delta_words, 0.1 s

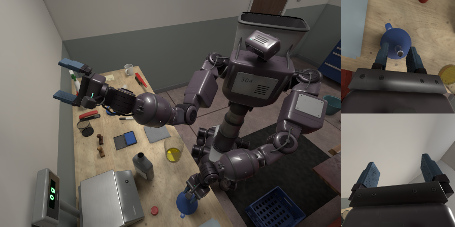R -302 268 384, -89 -45 1, 44 -86 26, 94. L 106 831 247, -40 88 -27, -56 0 83, 42. Camera 1848, 1 72 69, 100 -1 0

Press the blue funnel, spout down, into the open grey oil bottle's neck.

R right 1 up 1 away 1 tipaway 0 L left 8 down 15 near 5 tipnear 1
